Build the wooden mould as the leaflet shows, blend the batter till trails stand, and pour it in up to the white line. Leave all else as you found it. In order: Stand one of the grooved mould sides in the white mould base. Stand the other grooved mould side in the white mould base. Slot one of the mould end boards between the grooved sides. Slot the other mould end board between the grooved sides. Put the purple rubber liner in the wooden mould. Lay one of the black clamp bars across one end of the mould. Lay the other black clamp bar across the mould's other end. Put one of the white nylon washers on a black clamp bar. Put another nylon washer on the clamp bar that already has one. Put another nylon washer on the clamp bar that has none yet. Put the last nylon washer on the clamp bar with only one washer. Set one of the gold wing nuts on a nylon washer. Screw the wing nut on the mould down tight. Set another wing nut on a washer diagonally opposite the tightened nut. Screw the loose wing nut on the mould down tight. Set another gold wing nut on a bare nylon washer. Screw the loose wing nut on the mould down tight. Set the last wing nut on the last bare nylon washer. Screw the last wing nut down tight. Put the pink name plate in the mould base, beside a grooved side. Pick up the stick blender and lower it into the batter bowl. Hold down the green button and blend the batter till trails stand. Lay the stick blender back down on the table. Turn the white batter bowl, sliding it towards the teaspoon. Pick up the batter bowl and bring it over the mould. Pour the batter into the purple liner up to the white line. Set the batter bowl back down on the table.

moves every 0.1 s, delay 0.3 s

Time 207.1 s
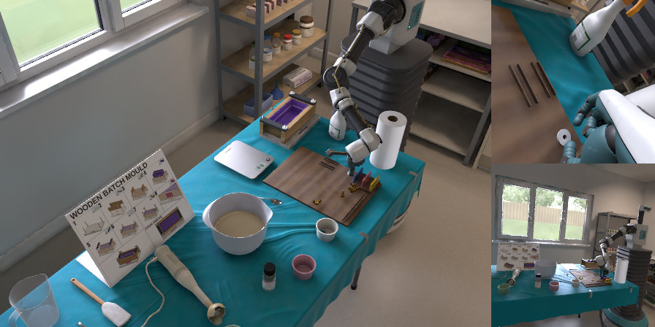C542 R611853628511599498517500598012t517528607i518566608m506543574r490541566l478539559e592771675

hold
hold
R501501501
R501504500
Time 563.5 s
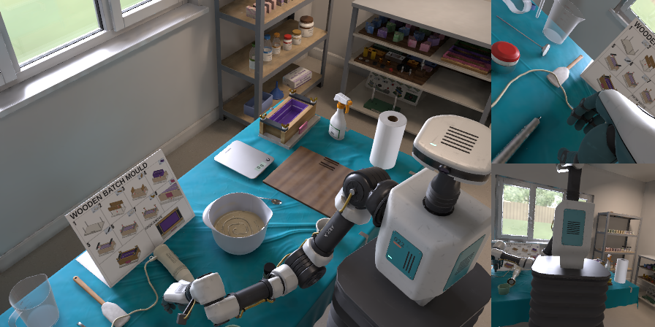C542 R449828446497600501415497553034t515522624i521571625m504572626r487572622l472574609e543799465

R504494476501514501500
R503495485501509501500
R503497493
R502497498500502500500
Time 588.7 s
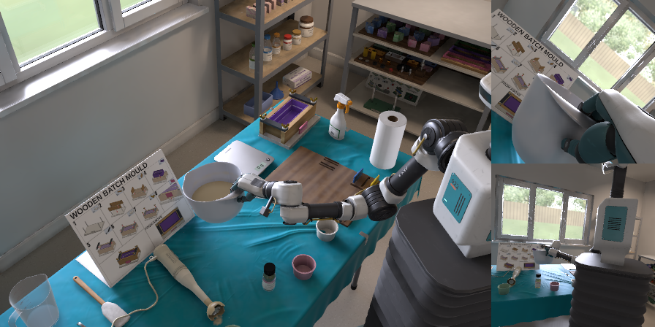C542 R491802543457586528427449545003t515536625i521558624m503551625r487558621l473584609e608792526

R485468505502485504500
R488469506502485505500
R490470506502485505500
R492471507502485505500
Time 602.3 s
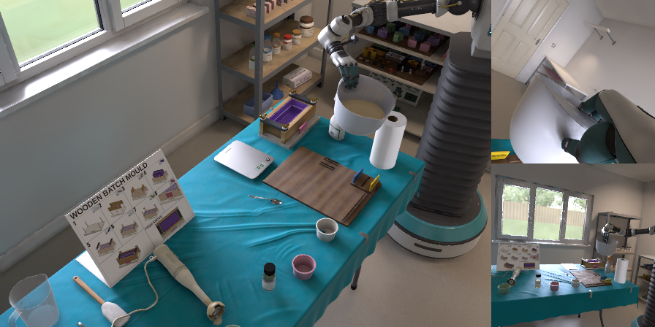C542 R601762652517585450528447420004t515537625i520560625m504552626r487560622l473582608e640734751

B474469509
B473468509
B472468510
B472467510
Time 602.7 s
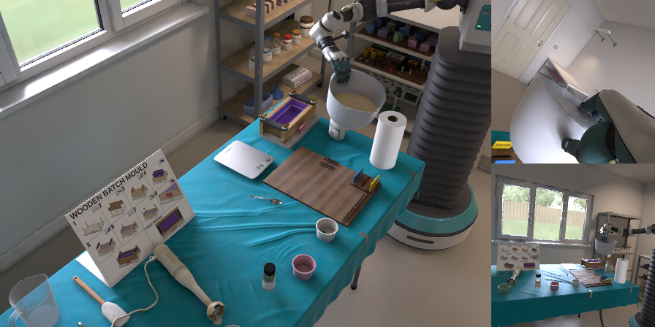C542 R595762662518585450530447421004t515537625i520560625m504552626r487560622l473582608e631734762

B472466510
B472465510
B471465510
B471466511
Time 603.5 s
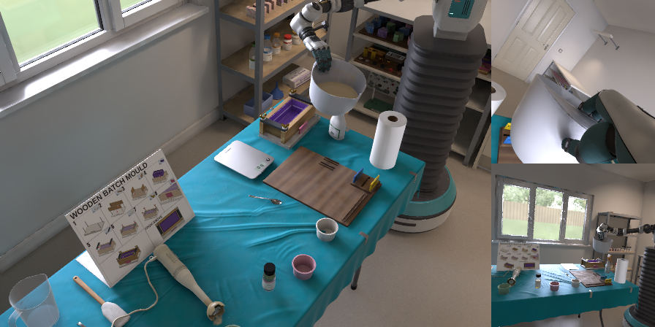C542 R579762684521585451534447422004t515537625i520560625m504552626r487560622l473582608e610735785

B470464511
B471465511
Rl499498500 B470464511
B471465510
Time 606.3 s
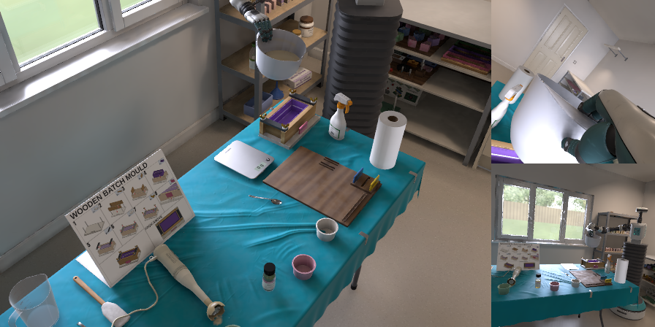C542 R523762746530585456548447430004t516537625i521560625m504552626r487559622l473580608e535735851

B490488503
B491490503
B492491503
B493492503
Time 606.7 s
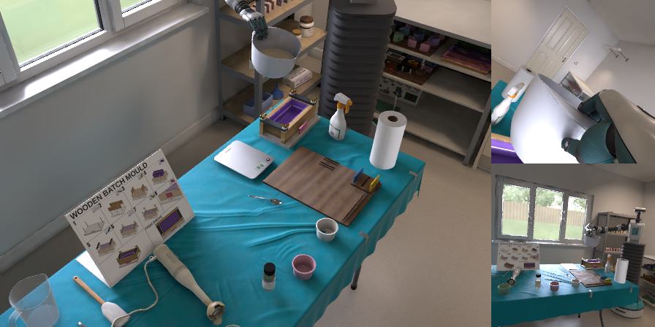C542 R519762750530585457549447431004t516537625i521560625m504552626r487559622l473580608e529735856

B495494502
B496495501
B498497501
B499498501
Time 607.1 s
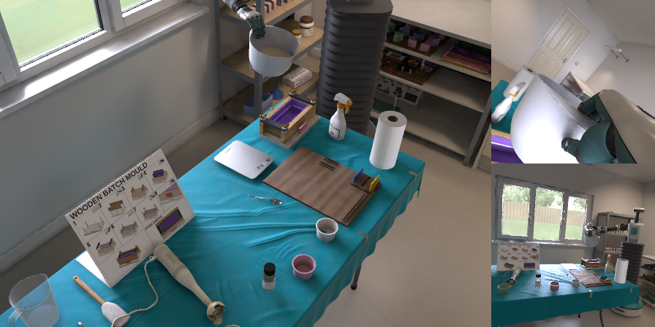C542 R516762752531585457549447431004t516537625i521560625m504552626r487559622l473580608e525735858

hold
hold
hold
hold
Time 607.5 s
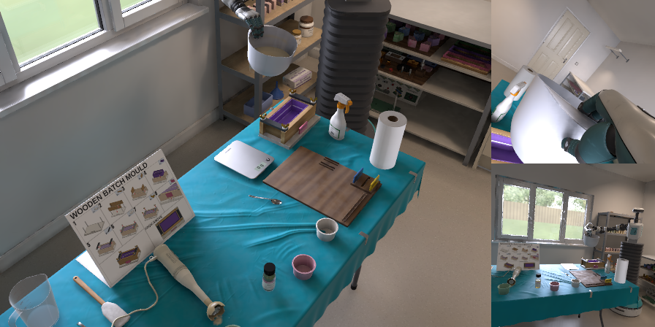C542 R515762753531585457550447431004t516537625i521560625m504552626r487559622l473580608e524735859

R502498505
R502504505497500498500
R502514507499499499500
R502522507500499500500
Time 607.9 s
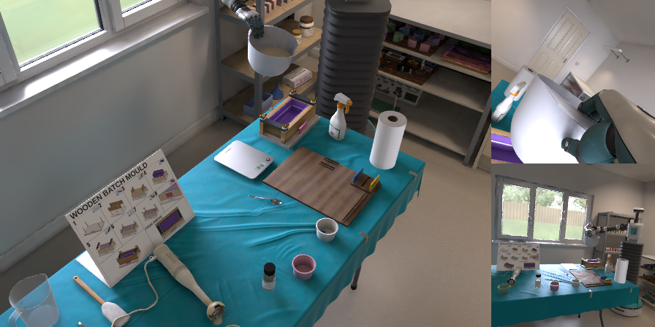C542 R515762753531585457550447431004t516537625i521560625m504552626r487559622l473580608e524734859

R502528508500498500500
R502530509501498500500
R502530509501498500500
R502530509501499500500t504542476m500496498r500496499
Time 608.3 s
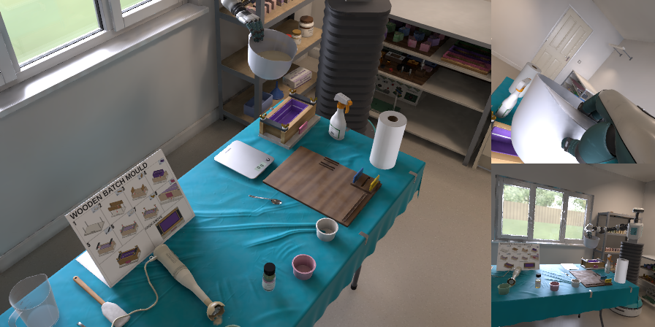C542 R515768755530586459551449430004t515537625i521560625m504552626r487559622l473580608e524736860

R501529508501499500500
R502527508501498500500
R503519506501498501500
R504510504502499502500
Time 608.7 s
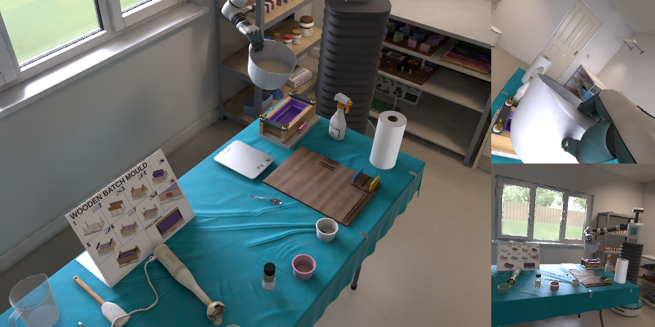C542 R515783758528589465554455429004t515537625i521560625m504552626r487559622l473580608e526742859

R504501501502500503500
R504496499502500503500
R504494498502500502500
R505494498502500502500
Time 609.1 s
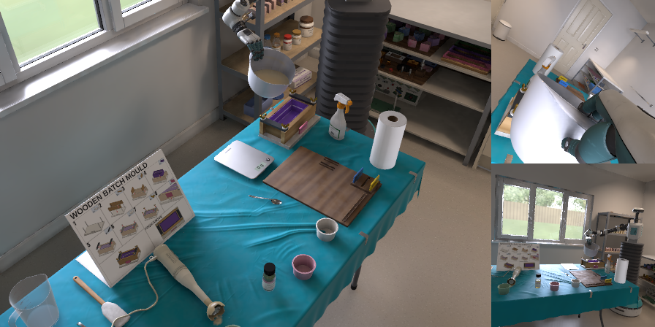C542 R515794760525593472557462427004t515537625i521560625m503552626r487559622l473580608e528748857

R504494499502500502500
R503493499501500502500
R503493499500500500500
R503494500499500499500
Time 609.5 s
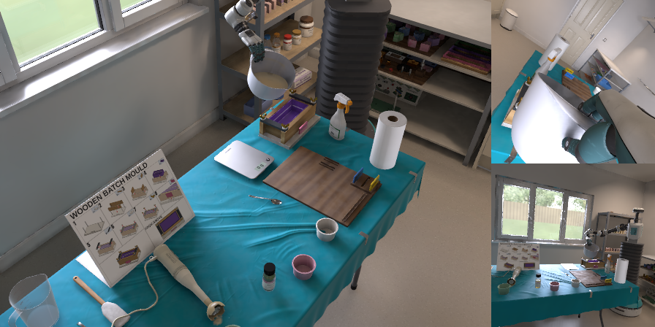C542 R516794759519596479559471425003t515538624i521559625m503552626r487559622l473580608e530750855

hold
Rm501495497r501495498
hold
hold
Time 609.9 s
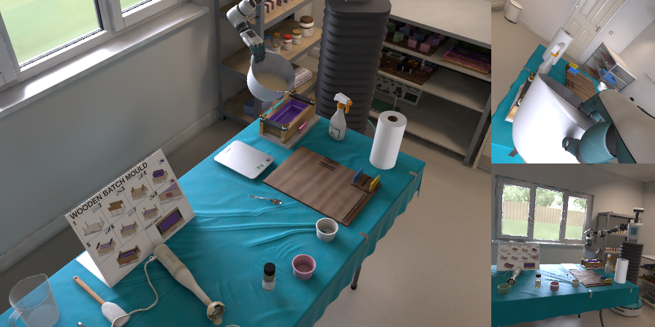C542 R516795758516597484560477423002t515538624i521559625m503552627r487559622l473580608e531751853

hold
hold
hold
R502493501
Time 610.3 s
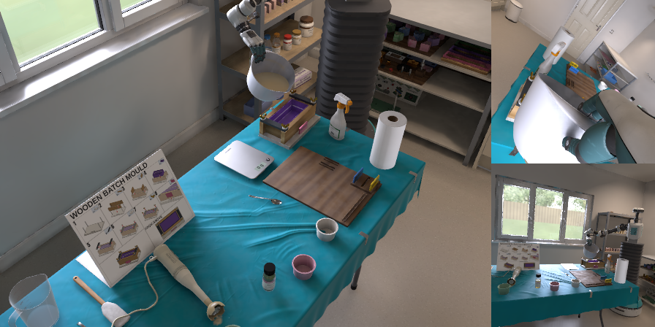C542 R516795758515597484560478423002t515539624i521559625m504553626r487559622l473580608e531751853

R503492501
R503492502
hold
Ri500487496m501494496l500498500
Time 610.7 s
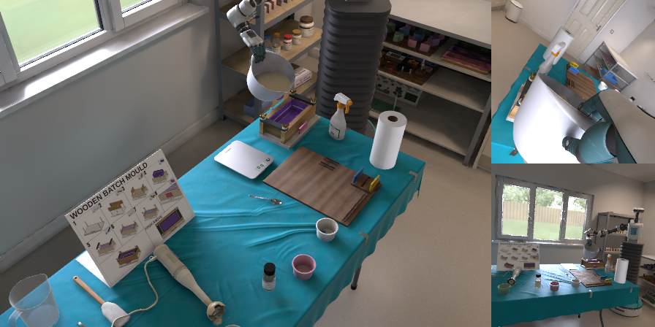C542 R516795758515597484560478423002t515539624i521559625m504553626r487559622l473580608e531751853

R501493501
hold
R502493501497500498500
hold
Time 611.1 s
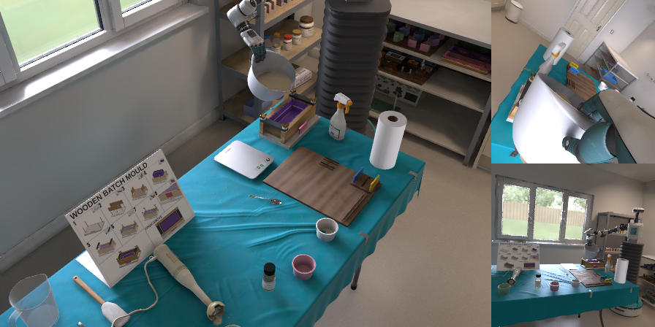C542 R517794758516597484560478423002t515539624i521559625m504553626r487559622l473580608e531751854

R502493501498500499500
hold
R502494500498500499500
R502494500498500499500
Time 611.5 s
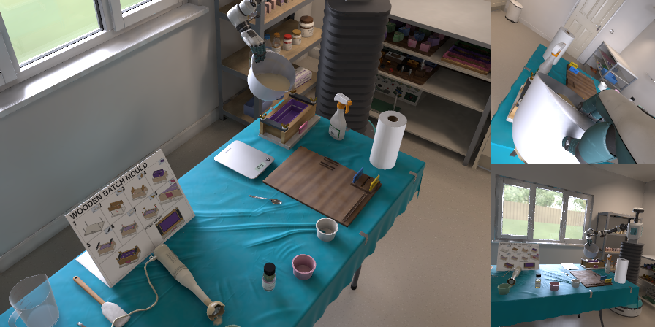C542 R517794758515598484560478423002t515539624i522559625m504553626r487559622l473580608e531751853

R503494499499500499500
R503493499500500500500
R503493499500500500500
R503493499500500500500
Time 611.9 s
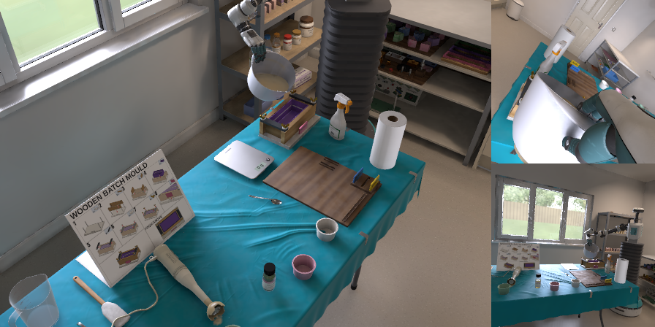C542 R517794758514598486560480423002t515539624i522559625m504553626r487559622l473580608e531751853

R503494499500500500500
R504494499500500500500
R504494499500500501500
R505494499500499501500
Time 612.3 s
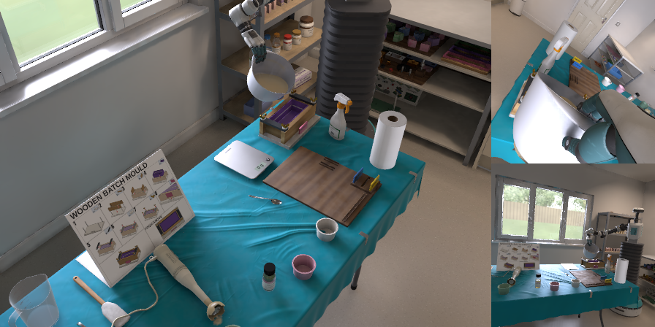C542 R517794757512599490560485422002t515539624i522559625m504553626r487559622l473580608e532753850

R505493500500499500500
R505493500500500500500
R504493500499500500500
R504494500499500500500
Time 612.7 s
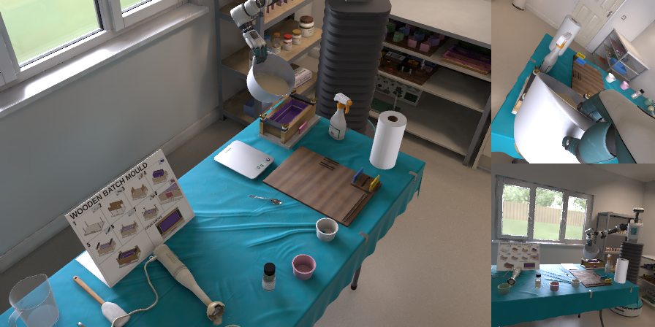C542 R518795757508599494561490421002t515539624i522559625m504553626r487559622l473580608e534755848

R504493500499500500500
R504493500499500500500
R504493500499500500500
R504493500
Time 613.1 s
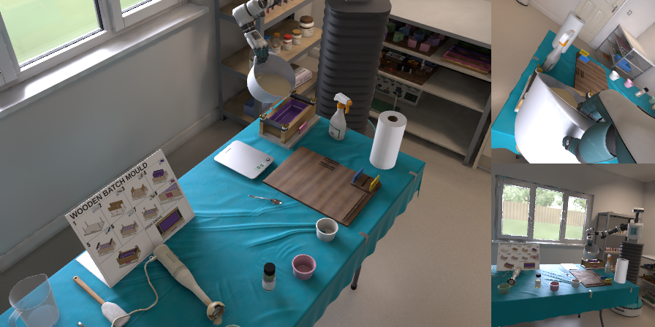C542 R519795756506600497561494421001t515540624i522559625m504553626r487559622l473580608e535756846

R504493500498500499500
R503493500498500499500
R503493500499500499500
Rt505538477i498488496m500492496r500494498
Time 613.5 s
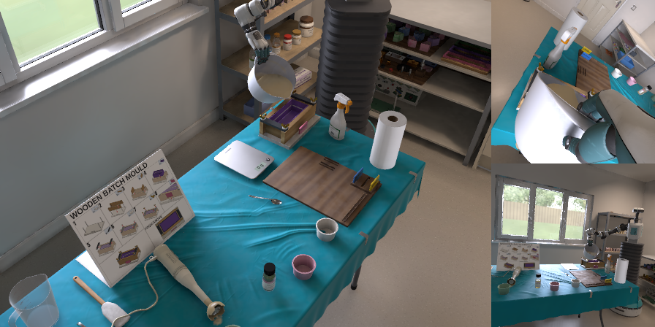C542 R519795756504600500561497421001t515540624i522559625m504553626r487559622l473580608e536756845

R502493501498500499500
R502493501
R503493501497500499500
hold
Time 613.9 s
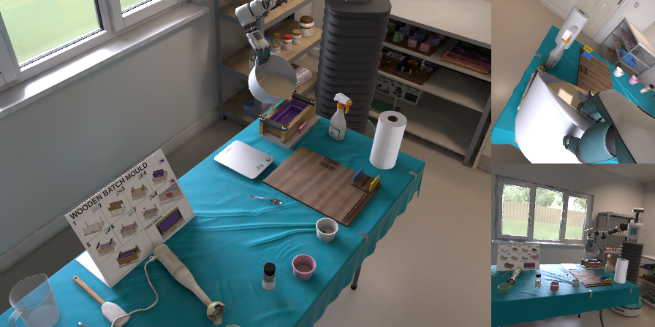C542 R520794756503600502561500421001t515541624i522559625m504554626r487559622l473580608e537757843

R502494501498499499500i500486496r501493497l501498500
R502494500
R502494500497500499500
R503493500
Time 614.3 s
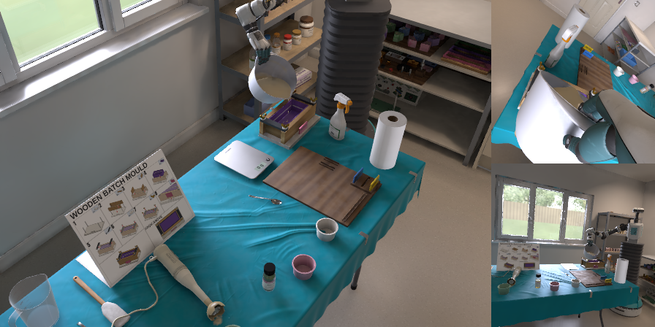C542 R520794756502600502561500421000t516541624i520559625m504554626r487559622l473579608e537757843

R503493501498500499500
hold
hold
hold
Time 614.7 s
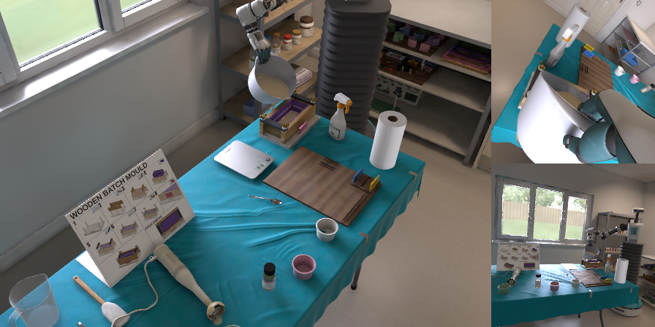C542 R520795755502600502561501421000t516542623i521559625m504554626r487559622l473578608e537758843

hold
R503494501498500499500
hold
hold
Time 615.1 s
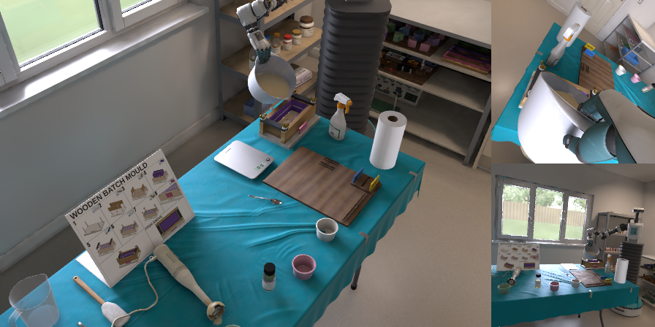C542 R520794755501600503561502421000t516542623i521559625m504554626r487558622l473578608e538758842

Rt505536478m501491495
hold
Rt504536478i499487496m501490495l500496501
hold
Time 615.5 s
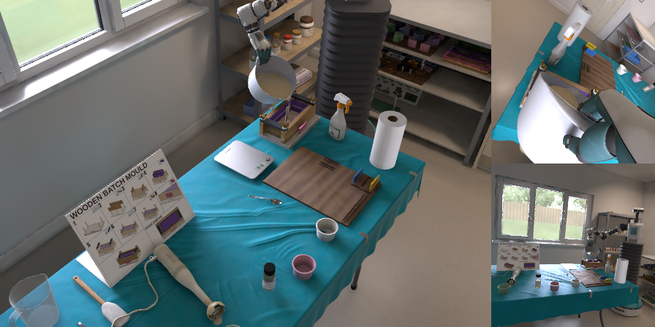C542 R521795755500600504561503421000t516542623i521559625m504554626r487559622l473578608e538758842

hold
hold
hold
hold
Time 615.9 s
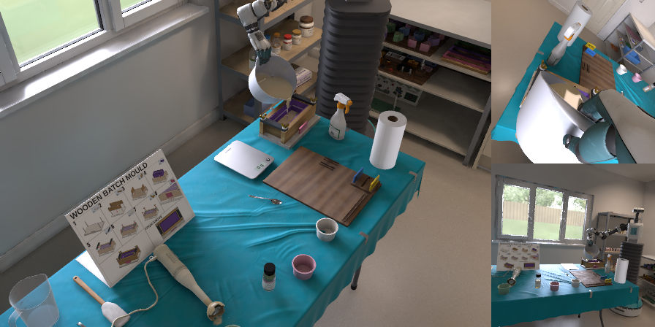C542 R521795755501600504561503421000t516542623i521559625m504553626r487559622l473578609e538758842

hold
R502493501497500499500
hold
R503493500t503535479i500486495m500490494l501499500
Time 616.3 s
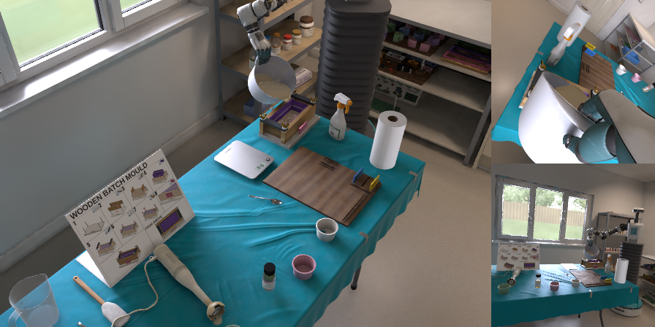C542 R521795755501600504561503421000t516542623i520559625m505553626r487558622l473575609e538758842

R503494501498500499500
R503493501
R502493500i500488496l501499500
R502493500497500499500
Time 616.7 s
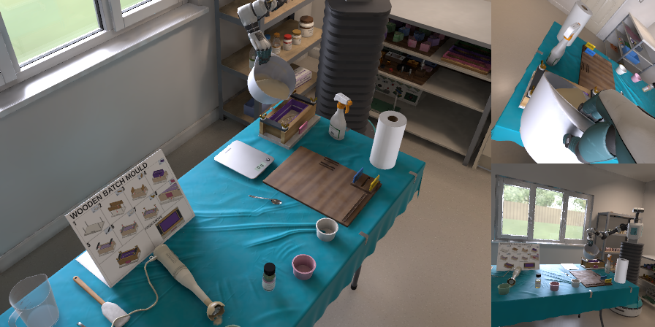C542 R521794755500600504561503421000t516542623i520559625m504553626r487557621l473575609e538758842

hold
R503493501498500499500
hold
hold
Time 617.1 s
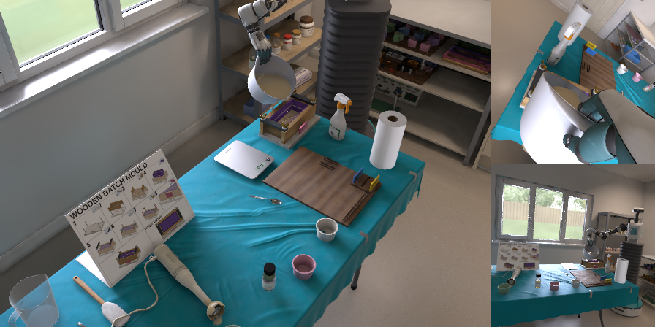C542 R521794755500600505561504421000t516542623i521559625m503553626r487558621l473576609e539758841

R502493500497500500500
R502494500t502534480l501499500
hold
R503494501498499499500
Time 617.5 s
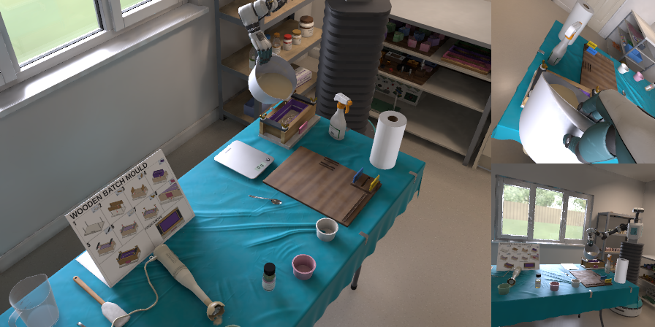C542 R521794755499600506561505421000t516542623i522559625m503553626r487558621l473576609e539759841

hold
R502493500
R502493500
R502493500498500499500
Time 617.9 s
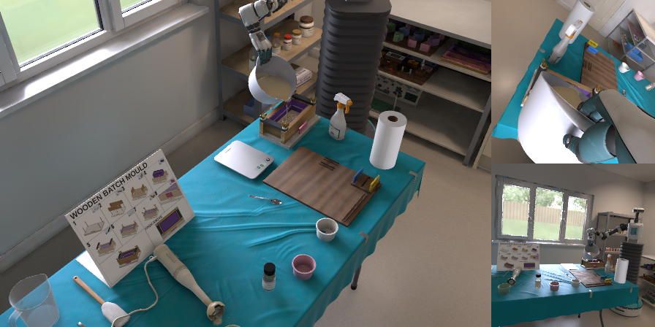C542 R522794755498600507561506421000t516542623i522559625m503553626r487558622l473577609e539759840

hold
R502493501
R502494501
R503494501498500499500
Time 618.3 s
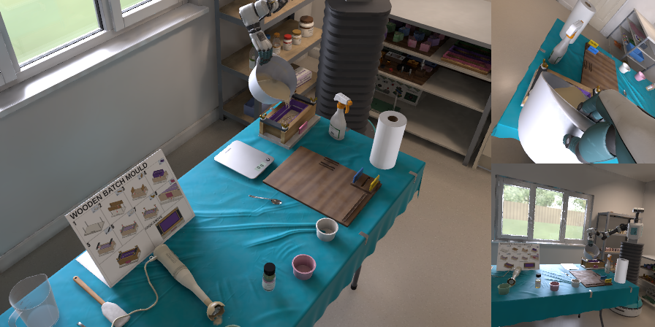C542 R522794755498600507562507422000t516542623i522559625m503554626r487558622l473577609e540759840

hold
hold
R502493500
R502493500497500500500
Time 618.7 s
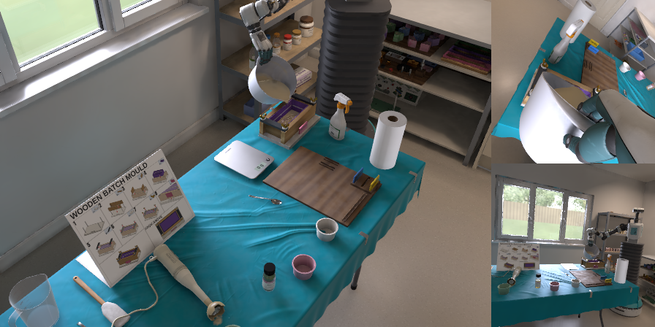C542 R522794755497600508561508422000t516542623i522559625m503553626r487558622l473576609e540759839

hold
R503494501498500499500t502533481l502500500
hold
hold
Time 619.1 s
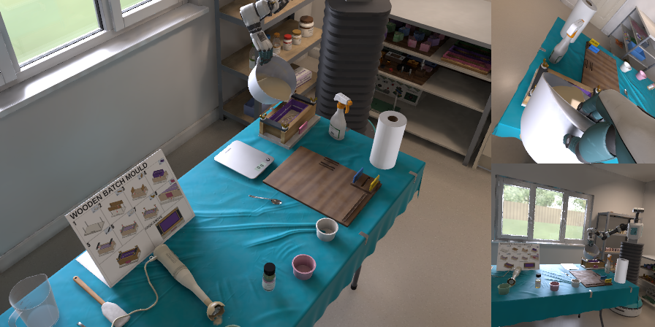C542 R522794755497600508561508422000t516542623i522559625m503553626r487558621l473576609e540759839

R502493500498500499500
hold
R503493501498500499500
Rl501500500
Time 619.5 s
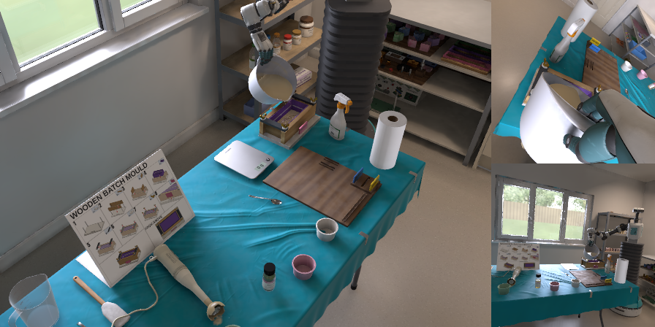C542 R522794755496600509561509422000t516542623i522559625m503553626r487558621l474577609e541760838

R502493500497500500500
R502493500
R503493500498500499500
hold
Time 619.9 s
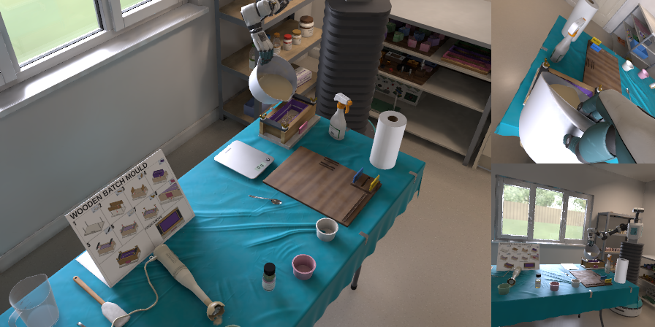C542 R523794755496599510561510422000t516542623i522559625m503554626r487558622l474577609e541760838

hold
R501494501t501532482m501489494r501493497l501500500
hold
hold
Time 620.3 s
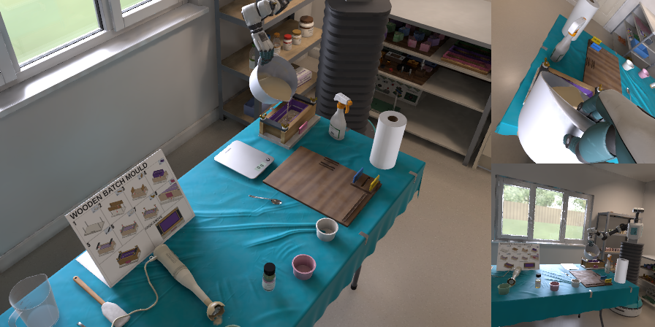C542 R523794755495599510561511422000t516542623i522559625m503554626r487559622l473578609e542760837

hold
hold
hold
hold
